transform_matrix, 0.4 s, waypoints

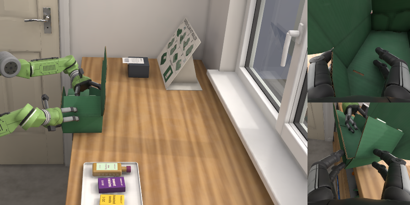R 518 68 74, 44 78 -45, 86 -22 46, 70, tips 18 -43 146, 18 43 147, -18 43 146, -18 -45 146. L 608 293 38, 53 -76 -37, -85 -50 -18, 81, tips 18 48 147, 18 -49 146, -18 -48 146, -18 48 146. Base. Camera 730 -1438 954, 8 88 -47, 100 -5 7
right matrix: -0.262 0.858 0.442 0.518 0.591 -0.219 0.776 0.068 0.763 0.465 -0.450 0.074; gripper: 0.070; thumb: 0.018 -0.043 0.146; index: 0.018 0.043 0.147; middle: -0.018 0.043 0.146; ring: -0.018 -0.045 0.146
left matrix: 0.044 -0.847 0.530 0.608 -0.409 -0.499 -0.764 0.293 0.912 -0.183 -0.368 0.038; gripper: 0.081; thumb: 0.018 0.048 0.147; index: 0.018 -0.049 0.146; middle: -0.018 -0.048 0.146; ring: -0.018 0.048 0.146
base: 0.000 0.000 0.000

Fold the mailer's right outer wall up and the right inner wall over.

right matrix: -0.047 0.925 0.376 0.526 0.884 -0.137 0.448 0.080 0.466 0.353 -0.811 0.073; gripper: 0.059; ring: -0.018 -0.042 0.146
left matrix: 0.032 -0.845 0.534 0.606 -0.421 -0.496 -0.759 0.285 0.906 -0.200 -0.372 0.023; gripper: 0.077; index: 0.018 -0.045 0.147; middle: -0.018 -0.048 0.147; ring: -0.018 0.065 0.146
